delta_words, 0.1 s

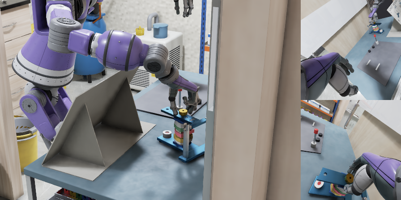R 102 658 1426, 0 100 -1, 90 1 44, 33, tips 15 23 124, 24 70 125, 6 71 126, -10 41 66. L 139 506 2127, 0 100 0, -59 0 81, 39, tips 15 -20 124, 24 -73 125, 7 -74 126, -10 -41 66. Base. Camera 798, 0 40 92, 100 0 0

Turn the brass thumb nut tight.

R right 1 away 1 ccw 27 close 1t500500500i500500500m500500500r500500500 L right 0 open 1i500499500m499499500r500500500 B500500500
